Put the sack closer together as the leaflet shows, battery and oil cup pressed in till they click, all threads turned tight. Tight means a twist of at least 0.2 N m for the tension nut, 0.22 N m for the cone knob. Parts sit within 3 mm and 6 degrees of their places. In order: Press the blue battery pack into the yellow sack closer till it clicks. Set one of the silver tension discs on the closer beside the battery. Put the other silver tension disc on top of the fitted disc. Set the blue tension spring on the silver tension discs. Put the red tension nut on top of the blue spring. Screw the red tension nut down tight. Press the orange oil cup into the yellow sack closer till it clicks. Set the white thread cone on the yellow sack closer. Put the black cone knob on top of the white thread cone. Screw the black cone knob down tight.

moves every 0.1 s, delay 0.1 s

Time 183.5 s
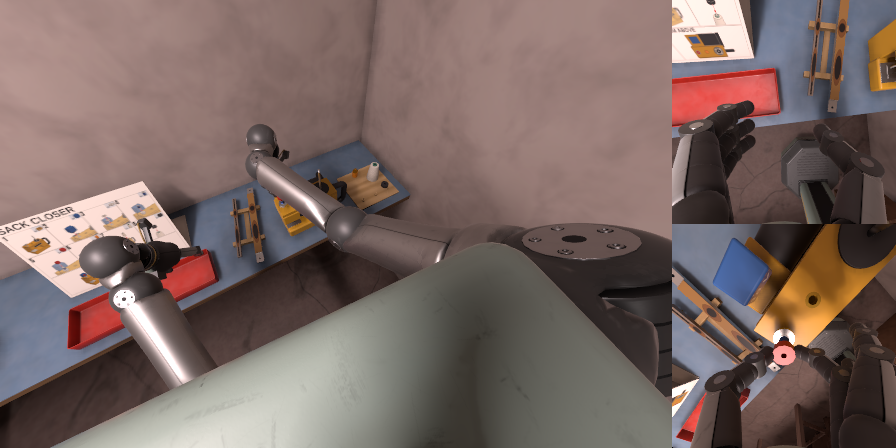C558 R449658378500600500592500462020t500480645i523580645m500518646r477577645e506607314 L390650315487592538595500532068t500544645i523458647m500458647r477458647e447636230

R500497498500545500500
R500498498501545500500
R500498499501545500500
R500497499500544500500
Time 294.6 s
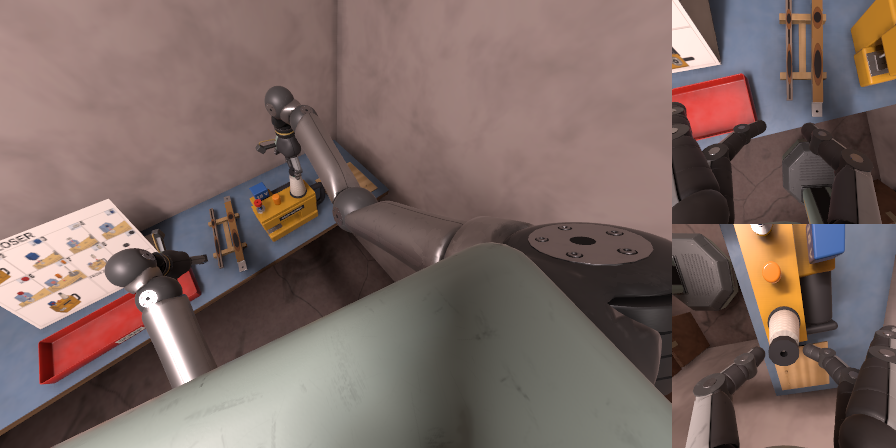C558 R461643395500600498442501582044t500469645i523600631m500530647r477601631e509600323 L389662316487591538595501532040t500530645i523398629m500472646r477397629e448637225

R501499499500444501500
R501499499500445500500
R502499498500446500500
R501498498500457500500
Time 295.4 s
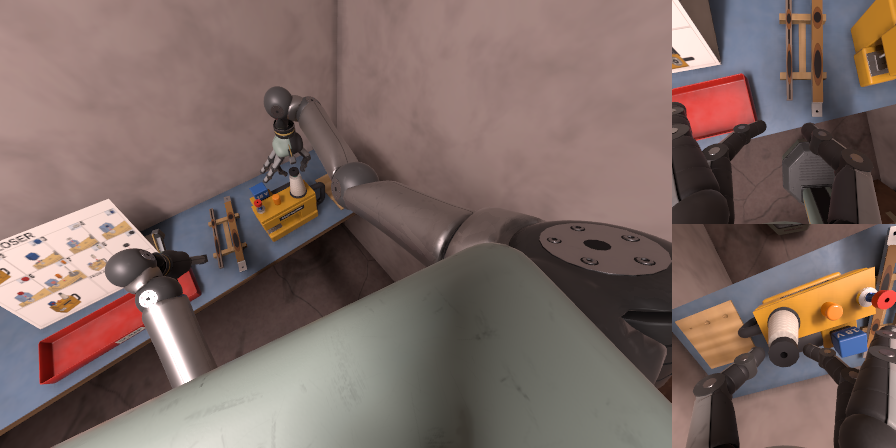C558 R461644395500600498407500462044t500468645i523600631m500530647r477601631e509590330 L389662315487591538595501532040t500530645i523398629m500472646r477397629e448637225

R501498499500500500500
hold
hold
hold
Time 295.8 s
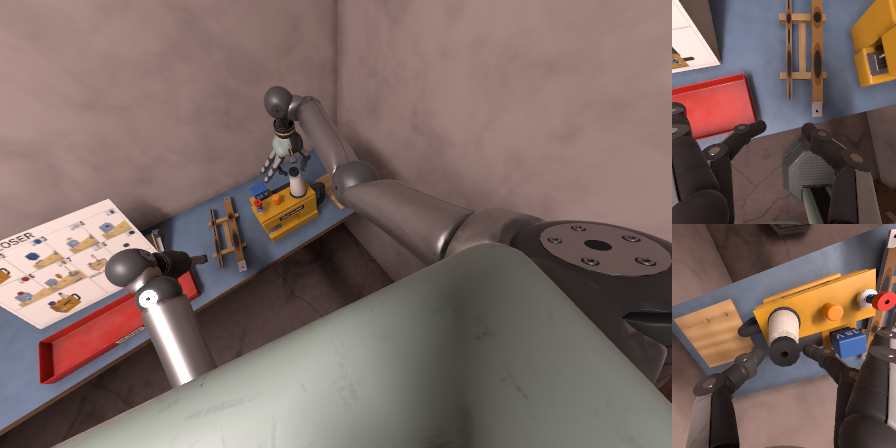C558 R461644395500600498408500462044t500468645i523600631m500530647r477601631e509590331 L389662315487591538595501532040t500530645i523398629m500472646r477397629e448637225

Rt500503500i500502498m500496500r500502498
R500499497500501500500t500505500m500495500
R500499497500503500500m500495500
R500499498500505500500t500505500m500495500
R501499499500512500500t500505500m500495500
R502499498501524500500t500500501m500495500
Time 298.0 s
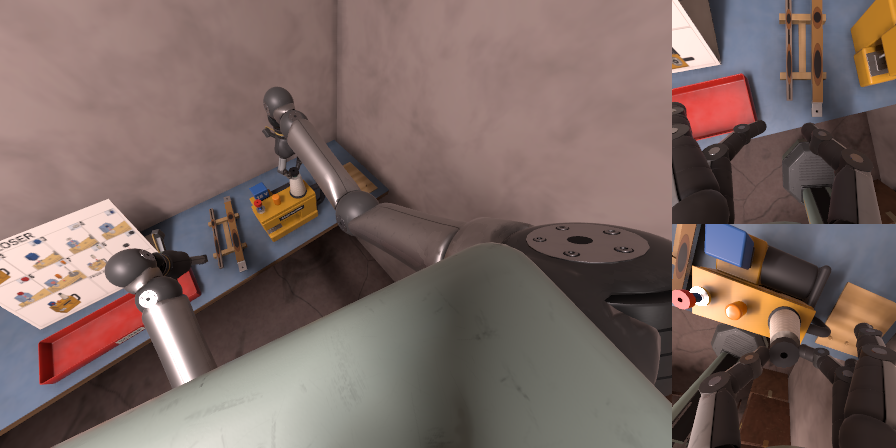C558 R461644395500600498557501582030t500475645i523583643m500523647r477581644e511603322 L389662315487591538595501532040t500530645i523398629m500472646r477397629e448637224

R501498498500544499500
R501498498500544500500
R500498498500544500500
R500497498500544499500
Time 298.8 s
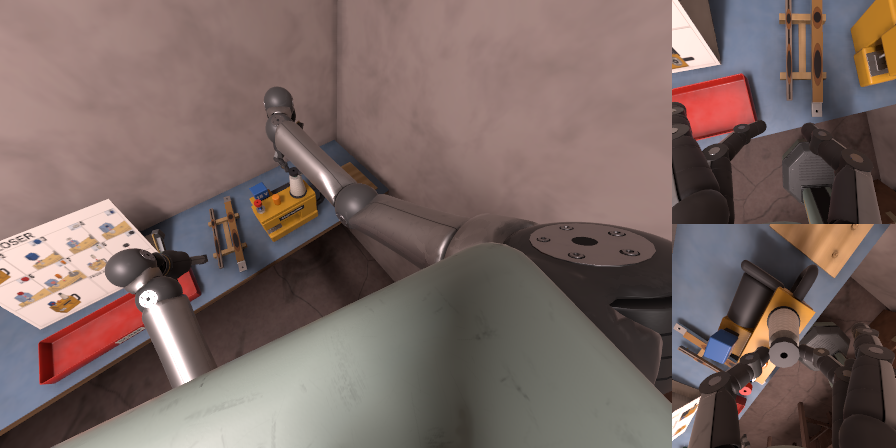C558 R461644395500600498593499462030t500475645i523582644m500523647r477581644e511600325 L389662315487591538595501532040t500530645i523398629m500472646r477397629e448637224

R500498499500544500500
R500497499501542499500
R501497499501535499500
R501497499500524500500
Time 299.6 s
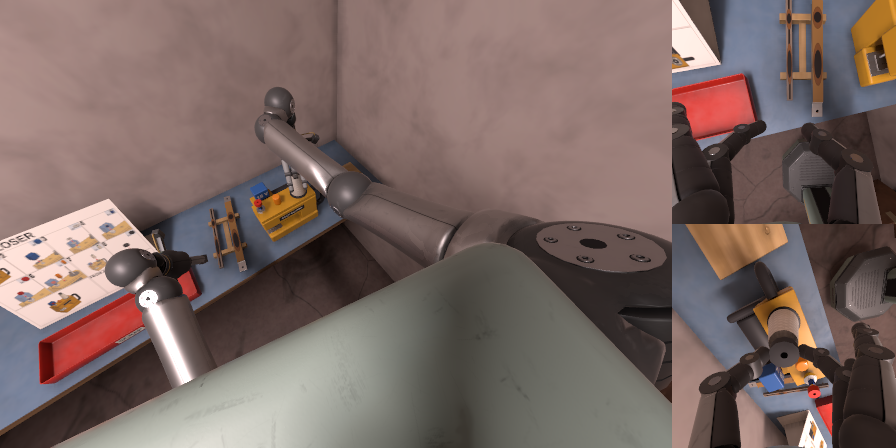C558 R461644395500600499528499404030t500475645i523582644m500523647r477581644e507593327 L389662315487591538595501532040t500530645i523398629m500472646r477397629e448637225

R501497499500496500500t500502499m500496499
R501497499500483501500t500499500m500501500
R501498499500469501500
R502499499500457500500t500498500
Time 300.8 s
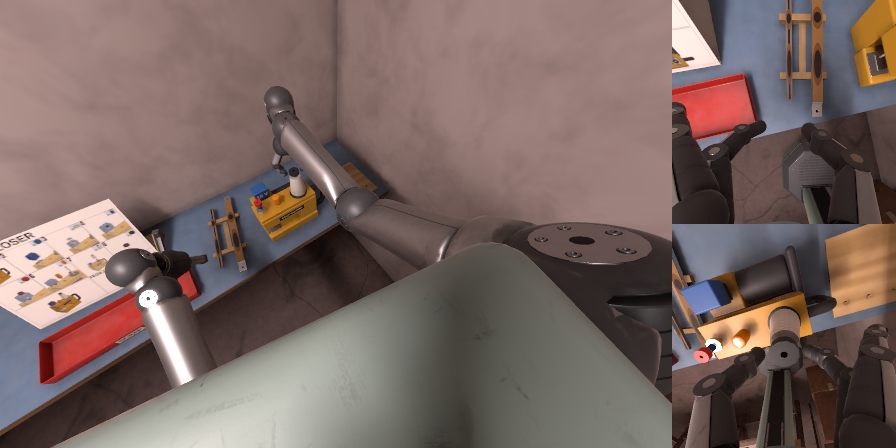C558 R461644395500600498587501550043t500469645i523594637m500529646r477596634e511602323 L389662316487591538595501532040t500530645i523398629m500472646r477397629e448637225

R501499499500445501500r500504496
R501499499500445501500i500504496r500502498
R501499498500446501500
R501499498501445501500i500501499r500504496
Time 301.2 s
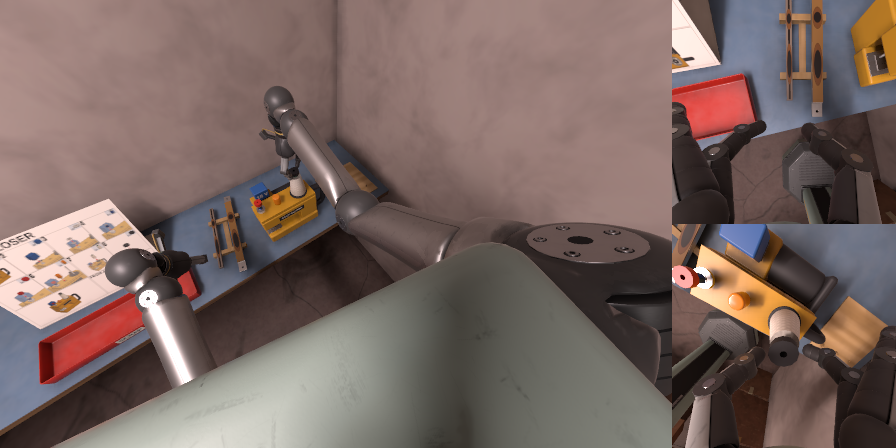C558 R461644395500600498521502598043t500469645i523602630m500529647r477600632e511603322 L389662316487591538595501532040t500530645i523398629m500472646r477397629e448637225

R501499499501445501500r500504496
R501499499500445500500
R501499499500445500500r500503498
R501499499500445500500
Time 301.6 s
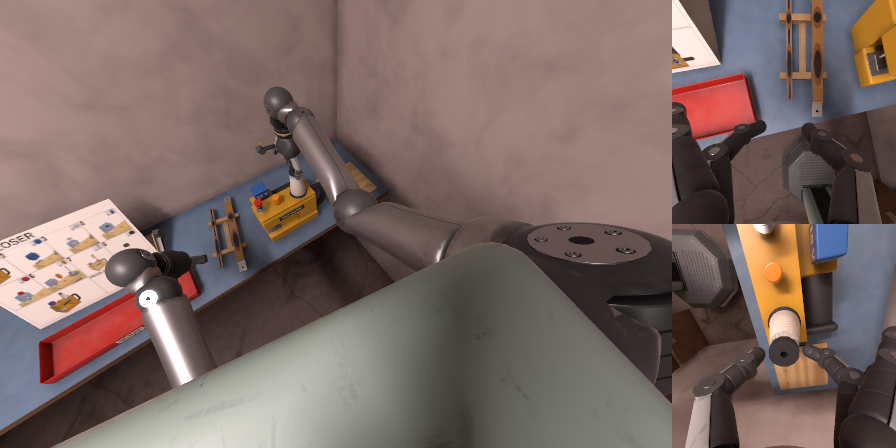C558 R461644395500600499440501580043t500469645i523603629m500529647r477600631e510602323 L389662316487591538595501532040t500530645i523398629m500472646r477397629e448637225

R501499499500445500500e497486510
R501498499500446501500
R501498499500445501500
R501499499500445500500
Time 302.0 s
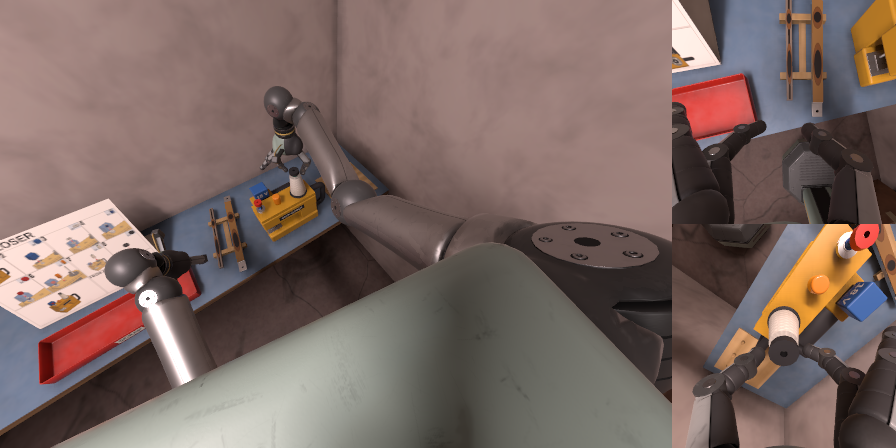C558 R461643395500600499400500510043t500469645i523603629m500529646r477602629e509598325 L389662315487591538595501532040t500530645i523398629m500472646r477397629e448637225

R501499499500445500500
R501499498500445501500e504477517
R502498498500445501500
R502498499500446500500
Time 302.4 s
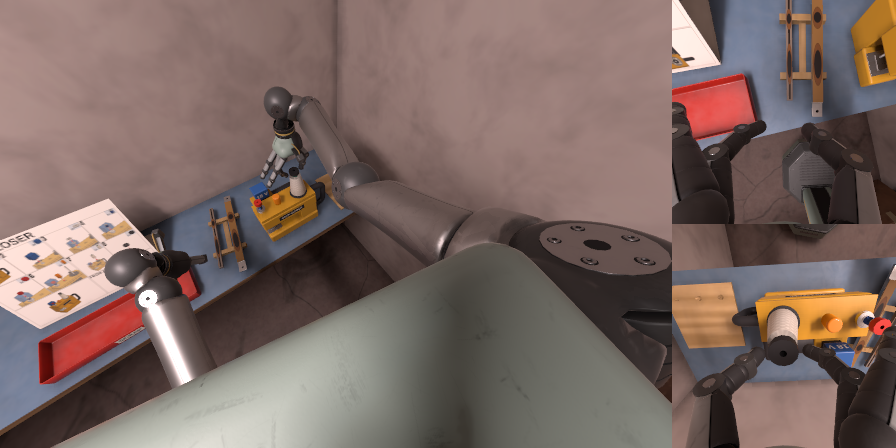C558 R461644395500600499428499431043t500469645i523603629m500529647r477603629e509590330 L389662316487591538595501532040t500530645i523398629m500472646r477397629e448637225

R502498498500448500500
R502499498500459500500
R501499498500473501500
R502498498500487501500
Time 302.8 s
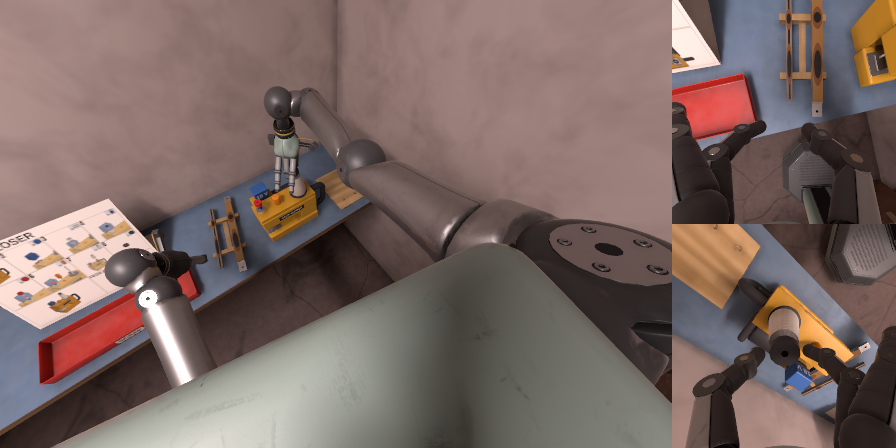C558 R461644395500600499489499401043t500469645i523603629m500529647r477603629e511581336 L389662315487591538595501532040t500530645i523398629m500472646r477397629e447637224

R501498498500496500500
hold
R501499497
hold
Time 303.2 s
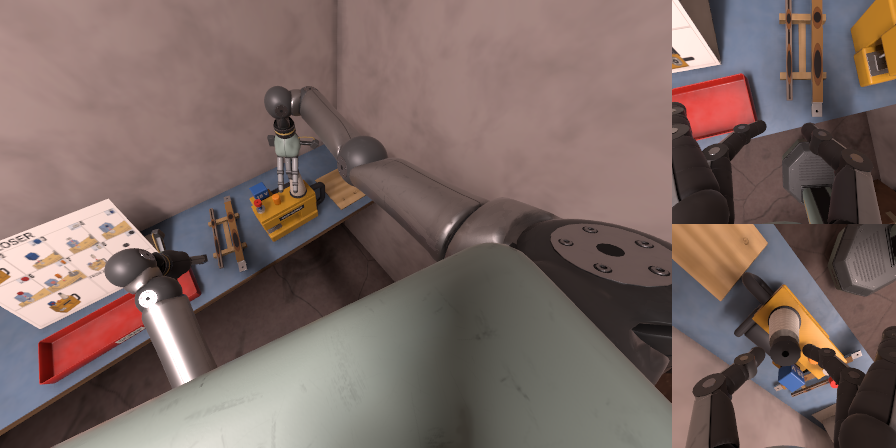C558 R461644395500600499496499400043t500469645i523603629m500529647r477603629e512580337 L389662315487591538595501532040t500530645i523398629m500472646r477397629e447637224

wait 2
Rt500503500m500497500
R502499496500501500500t500504500m500495500
R502500495500503500500
R502499496500505500500t500504500m500495500
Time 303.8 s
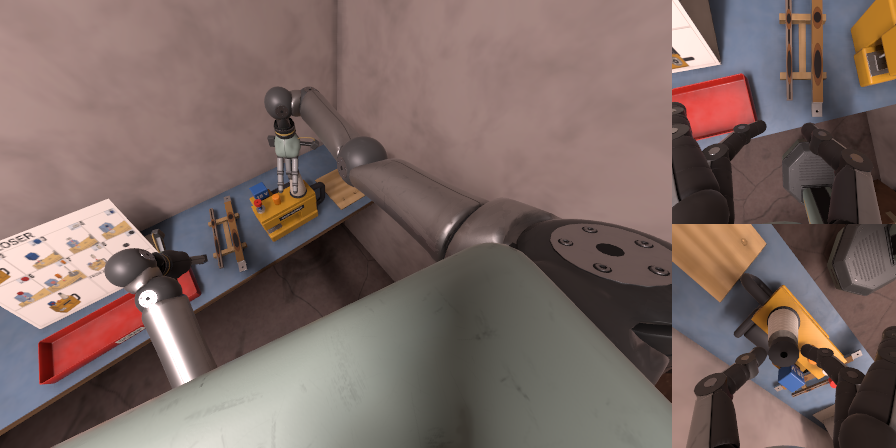C558 R461644395500600499495499400038t500471645i523603629m500526646r477603629e512580337 L389662315487591538595501532040t500530645i523398629m500472646r477397629e447637224

R501498498500513500500t500504500m500495500
R501498498500525500500t500501500m500495500
R502499498500536500500t500499500m500495500
R502499498500542500500t500502500m500497499
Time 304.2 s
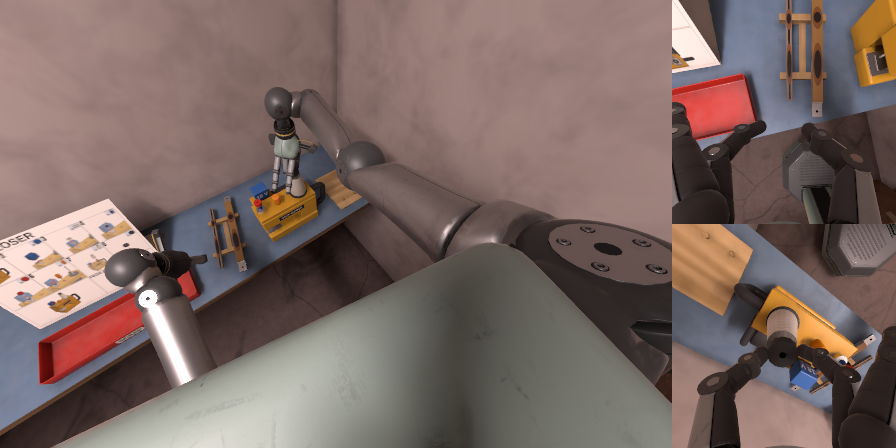C558 R461644394500600499467499406032t500473645i523603629m500522647r477603629e511582336 L389662315487591538595501532040t500530645i523398629m500472646r477397629e447637224

R501499498500544500500t500506499i500496503m500491497r500496503
R501499498500545500500t500511497i500494505m500485494r500494505
R501498498500546500500t500511497i500494505m500484494r500494505
R501498498500545500500t500511497i500494505m500483494r500494505
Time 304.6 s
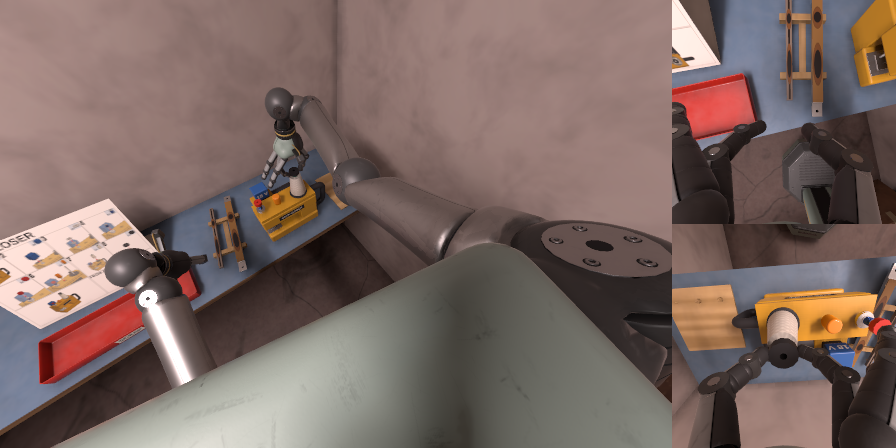C558 R461644394499600499415499448030t500474645i523599632m500521646r477599632e510589332 L389662316487591538595501532040t500530645i523398629m500472646r477397629e447637225

R502498498500544500500i500494505r500494505
R502498498500545499500i500493505r500493505
R502498498500545499500i500493504r500493504
R502498498500545500500i500493504r500493504
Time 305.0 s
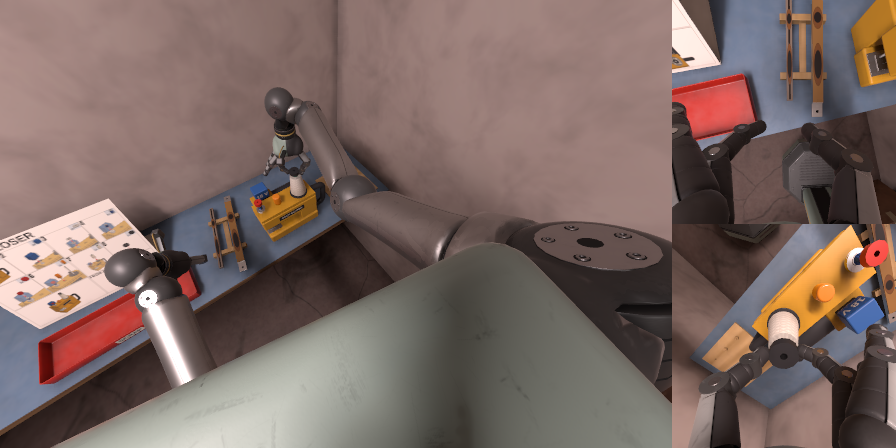C558 R461644394500600499401500514029t500475645i523591638m500522646r477591638e509595326 L389662315487591538595501532040t500530645i523398629m500472646r477397629e448637224

R502498498500544500500i500493504r500493504
R502498498500545500500i500493504r500493504
R502498498500545499500t500509497i500493504r500493504
R502498498500544499500
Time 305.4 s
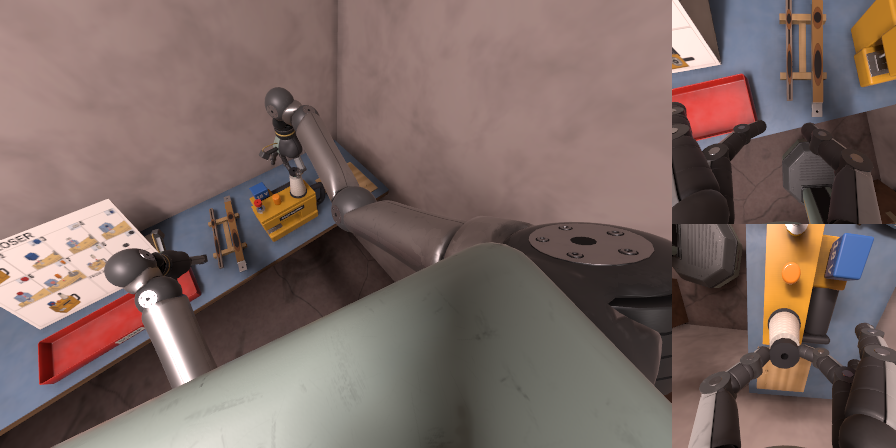C558 R461644394499600499432500574029t500476644i523583643m500523647r477583643e509600323 L389662315487592538595501532040t500530645i523398629m500472646r477397629e448637224

R502498499500545500500
R502498498500545500500
R502498498500545499500
R502498498500544499500
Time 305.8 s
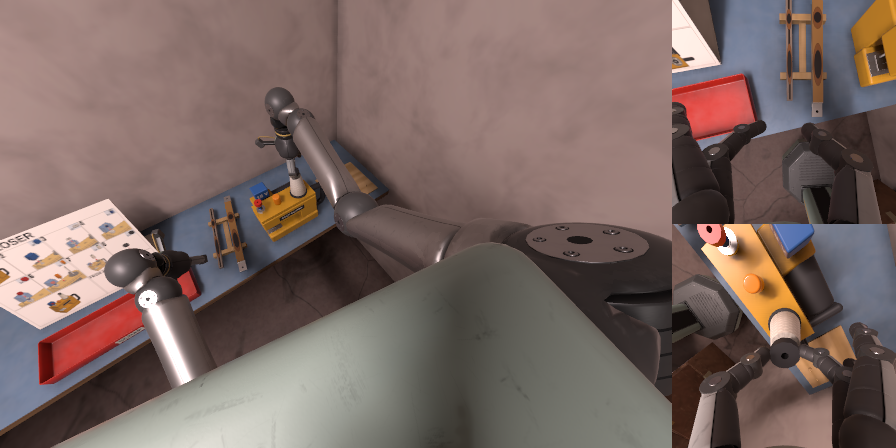C558 R461644394499600499495501600029t500476644i523580645m500523647r477579645e510603321 L389662315487592538595501532040t500530645i523398629m500472646r477397629e448637224

R502498498500544500500
R502498498500544500500
R502498498500545499500
R502498499499545499500
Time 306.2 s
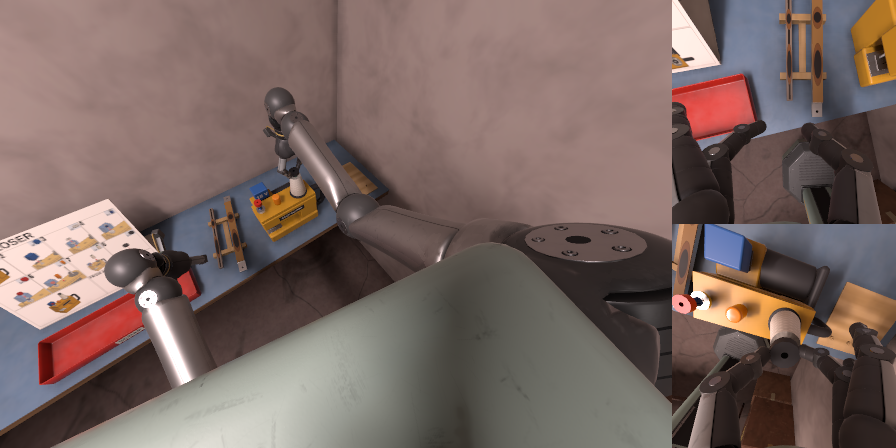C558 R461644394499600499559501581029t500476644i523579645m500523647r477579645e512604321 L389662315487592538595501532040t500530645i523398629m500472646r477397629e448637224

R501498499499545500500
R501498498500545500500
R501498498500545499500
R501498499500545499500
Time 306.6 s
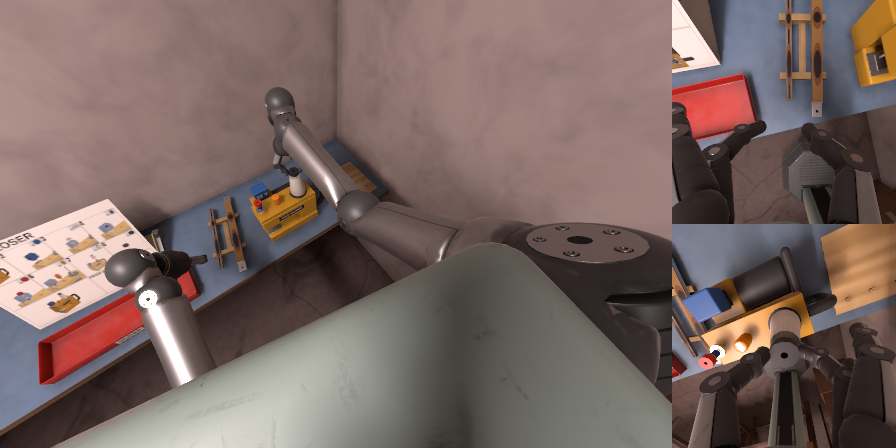C558 R461644395499600499597501524029t500476644i523579645m500523647r477579645e512603322 L389662315487591538595501532040t500530645i523398629m500472646r477397629e447637224

R501498499500544500500
R501497498500545500500
R501497499500545499500
R501498499499545499500
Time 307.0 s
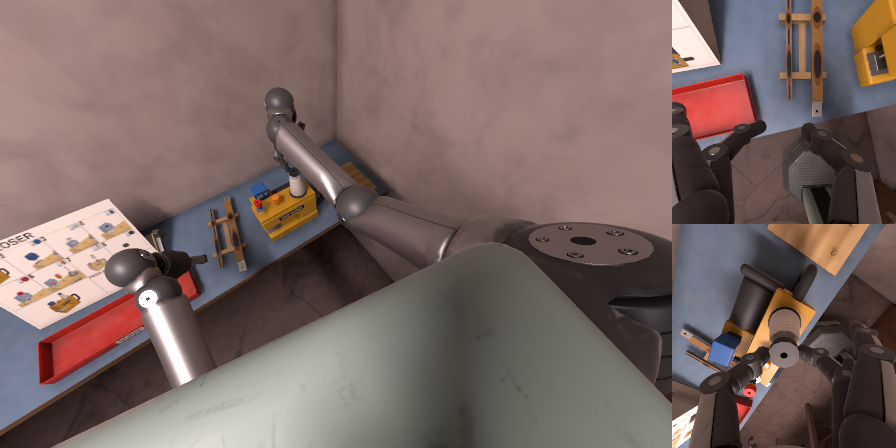C558 R461644395499600500590501456029t500475644i523579645m500522647r477579645e511601324 L389662315487591538595501532040t500530645i523398629m500472646r477397629e447637224

R500497499500544500500
R500497499500545500500
R501497499500542500500
R501497500500533499500
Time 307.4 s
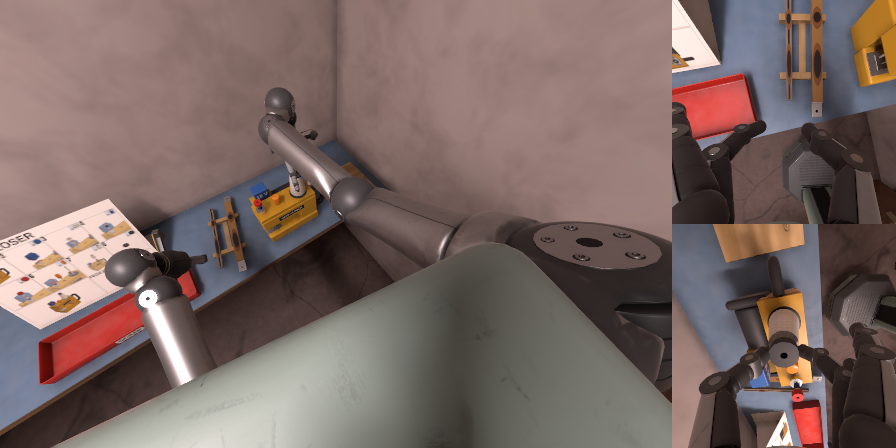C558 R461644395499600499542500409029t500475644i523579645m500522647r477579645e508596326 L389662315487591538595501532040t500530645i523398629m500472646r477397629e447637224

R500497500500522499500
hold
R501497500501502500500
hold
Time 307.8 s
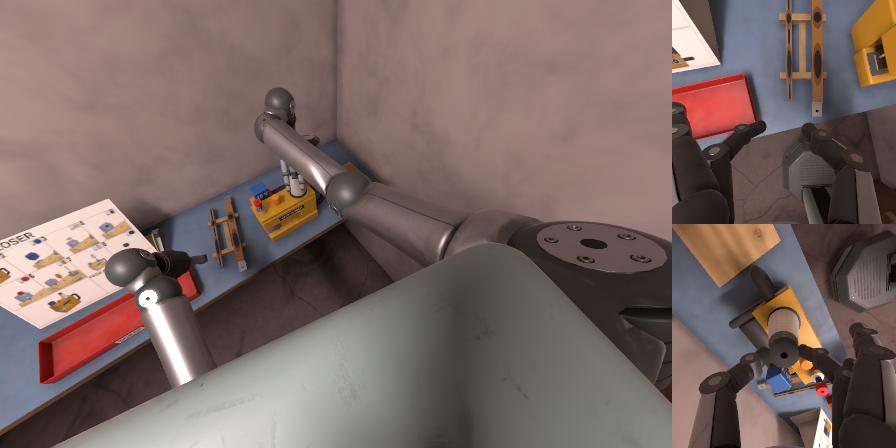C558 R461644395499600499516499401029t500476644i523579645m500522647r477579645e506593327 L389662316487591538595501532040t500530645i523398629m500472646r477397629e447637225

hold
R501499498500500500500
hold
hold
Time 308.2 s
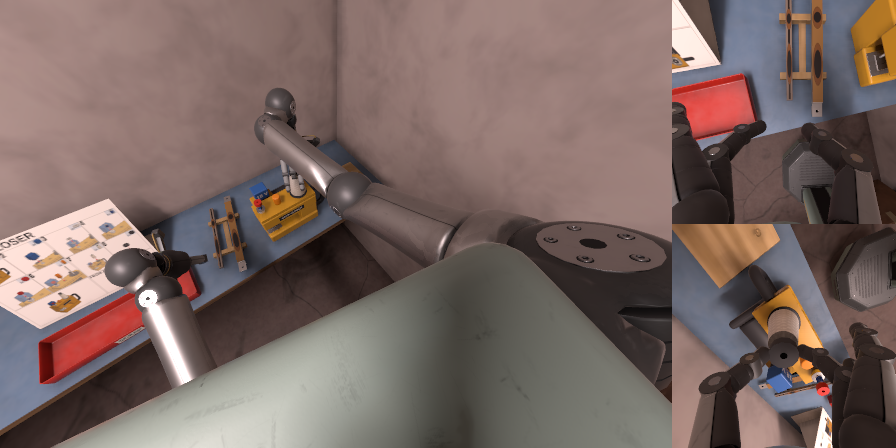C558 R461644395499600499515500401029t500475644i523579645m500522646r477579645e507594327 L389662316487591538595501532040t500530645i523398629m500472646r477397629e447637225

hold
R500498500500498499500t500507498m500488496
R500497500500494499500t500502499m500496499e494492501
R500497500501482500500t500499500m500500501
R501497500501468500500m500501500
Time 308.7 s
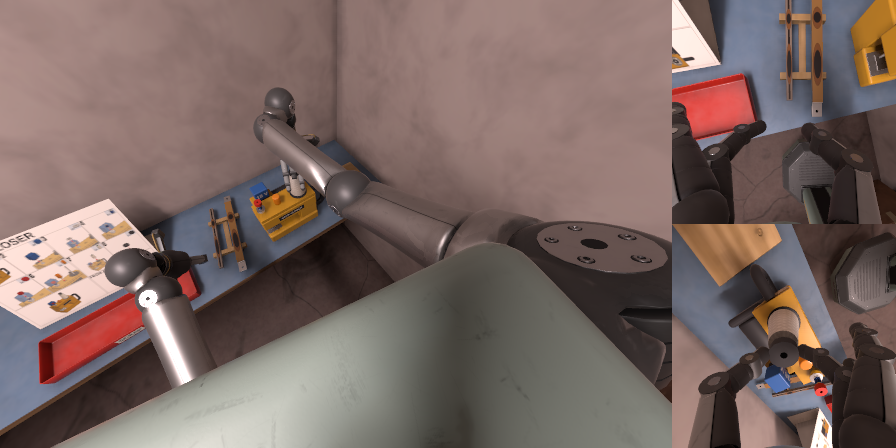C558 R461644395499600499521499402030t500475644i523579645m500523647r477579645e506593327 L389662316487591538595501532040t500530645i523398629m500472646r477397629e447637225

R502498500501455499500t500498500
R502499500501448500500t500498500m500500499
R503499499500445500500t500496500m500501499
R503499500501445500500t500495500i500509495m500504499r500509495
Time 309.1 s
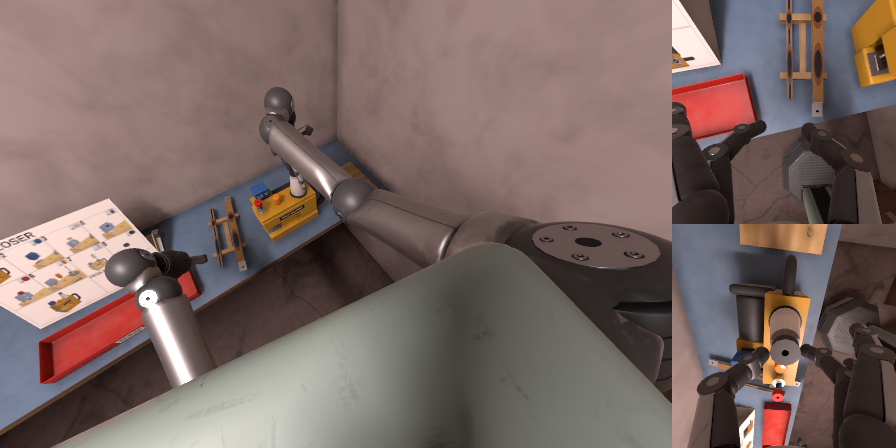C558 R461644395499600500579500439035t500473644i523579645m500526647r477579645e509597326 L389662316487591538595501532040t500530645i523398629m500472646r477397629e448637225

R501499499501444500500i500514492r500514492
R501500498500444500500i500514492m500503500r500517489
R501499498500445500500i500512491r500512491
R501499498501444501500i500508494r500510492
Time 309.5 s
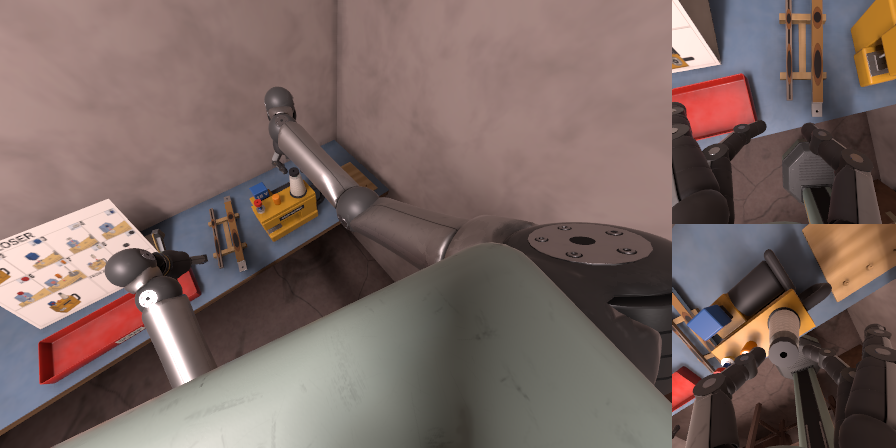C558 R461644395500600499598500520043t500469644i523594637m500529646r477594636e512602324 L389662316487591538595501532040t500530645i523398629m500472646r477397629e448637225

R500499499501444501500
R501499499500446500500r500505496
R501500499500445500500i500504496
R501500499500444500500i500504496
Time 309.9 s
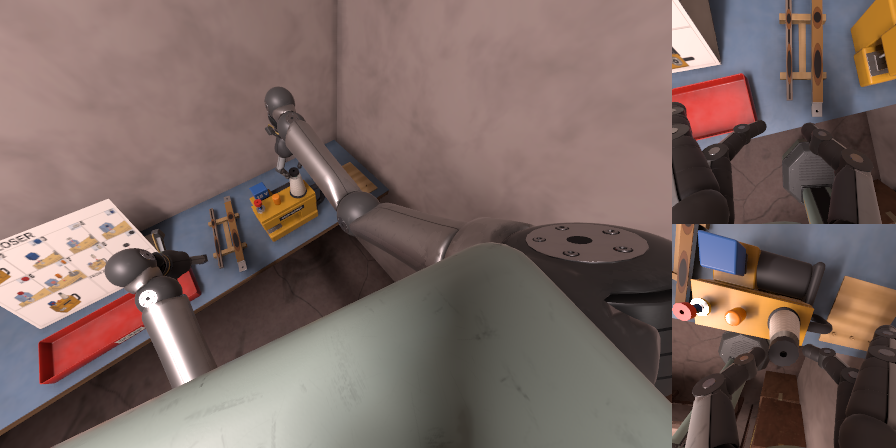C558 R461644395499600499550501587043t500469644i523599633m500529646r477602630e512604322 L389662316487591538595501532040t500530645i523398629m500472646r477397629e447637225

R501499499501444500500
R501498499501445501500i500502498
R501499498500445501500
R501499498500445500500
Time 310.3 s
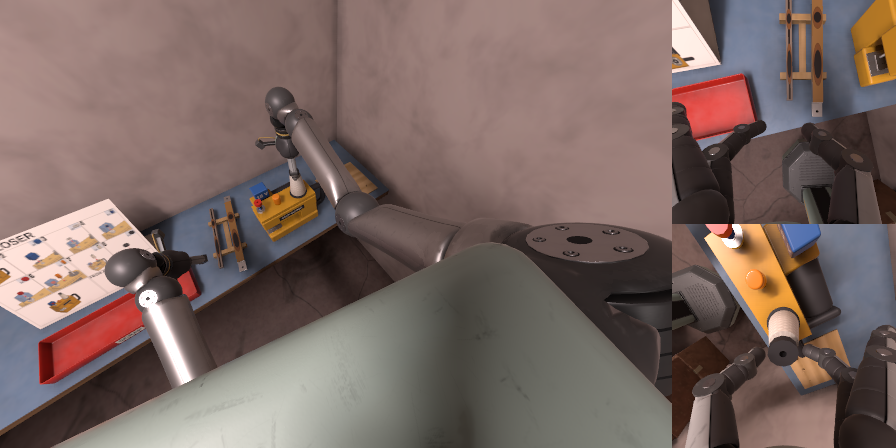C558 R461644395499600499468500595043t500469644i523598633m500529646r477602629e511603322 L389662316487591538595501532040t500530645i523398629m500472646r477397629e448637225

R501499499500444500500i500503498
R500499499500444500500
R500499499501445500500i500504496
R501499499501444500500i500504496
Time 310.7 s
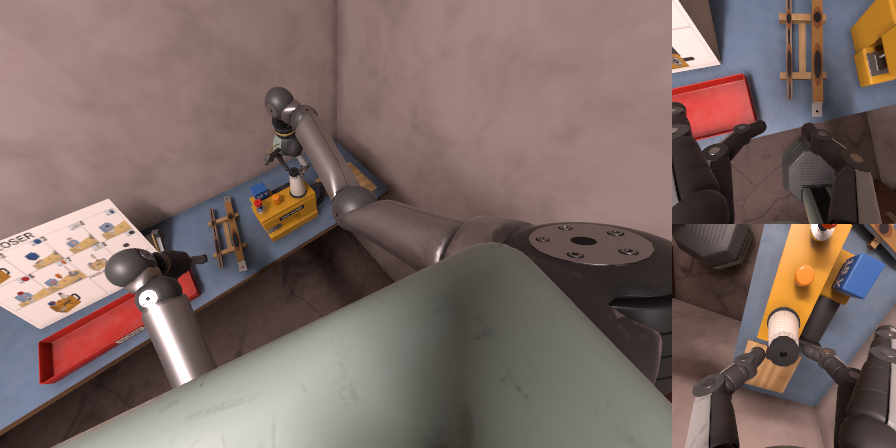C558 R461644395499600499408500538043t500469644i523599632m500529646r477602629e509600323 L389662316487591538595501532040t500530645i523398629m500472646r477397629e448637225

R501499499500444500500i500503497e500479516
R501499498500445500500
R501498499500445500500
R501499498500444500500
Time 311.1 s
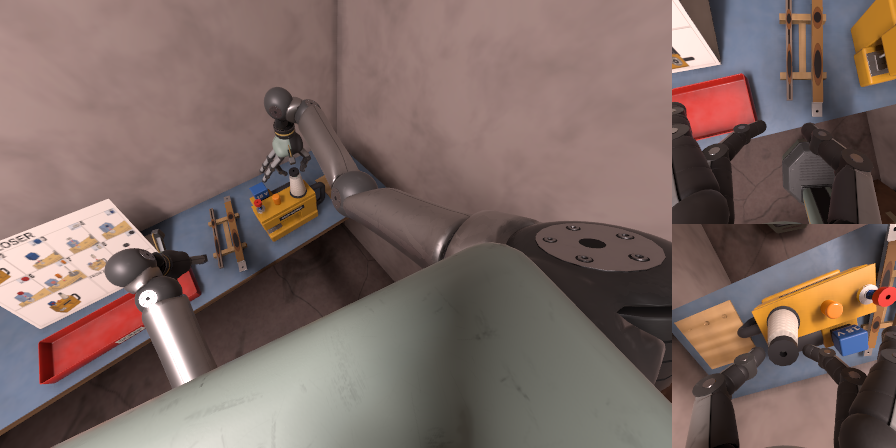C558 R461644395500600499410499455043t500469644i523602629m500529646r477602629e509594328 L389662315487591538595501532040t500530645i523398629m500472646r477397629e448637225

R502498498500444500500
R502499498500447500500
R501498498500459500500
R502498498499473500500
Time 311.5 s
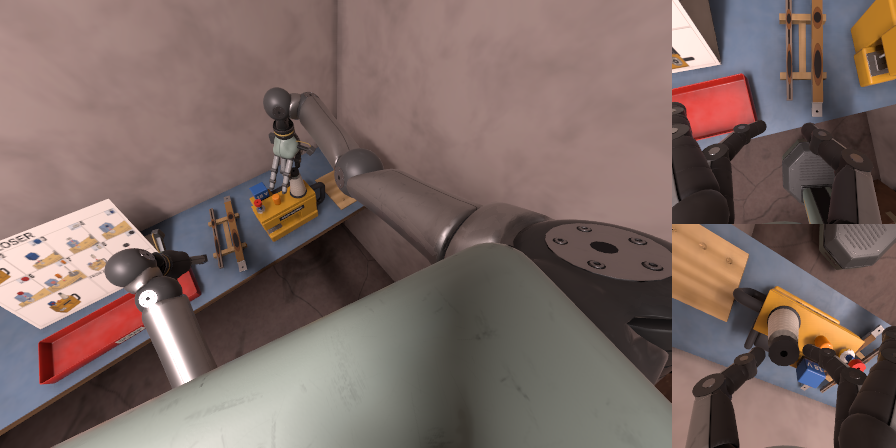C558 R461644395501600499471500404043t500469644i523602629m500529646r477602629e511585334 L389662315487591538595501532040t500530645i523398629m500472646r477397629e448637225

R501498498499486501500
hold
R502499498500500500500
hold
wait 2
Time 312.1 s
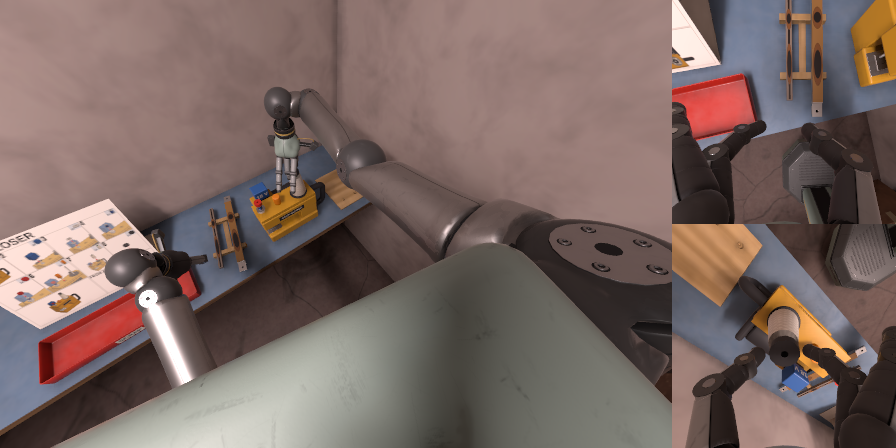C558 R461644395500600498489498401043t500469644i523602629m500529646r477602629e512581336 L389662315487591538595501532040t500530645i523398629m500472646r477397629e448637225

Rt500502500m500497500
R502499497501501500500t500504500m500495500
R502499496501503500500
R502499496500505500500t500504500m500496500
R502498497500513500500t500504500m500495500
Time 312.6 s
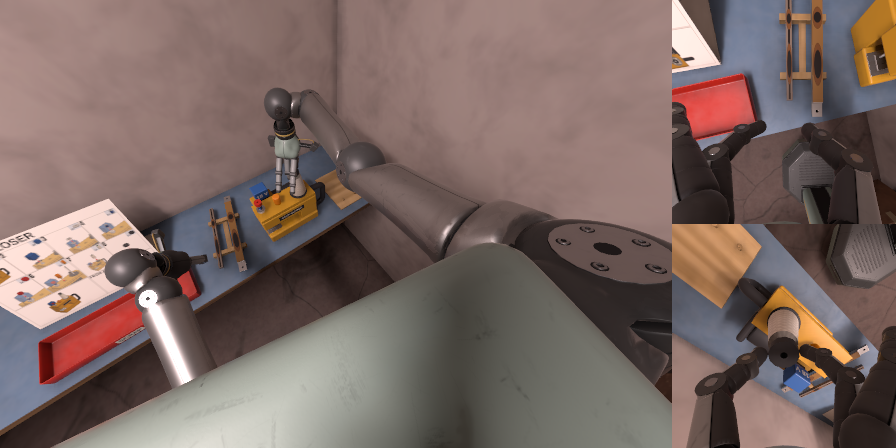C558 R461644395500600499485499401036t500472644i523602629m500525646r477602629e511582336 L389662315487591538595501532040t500530645i523398629m500472646r477397629e448637225

R501498498500525500500
R501499498500536500500t500504501m500501500
R501499498500542500500t500499500m500498499
R501499498500544500500t500503499i500498502m500492498r500498502
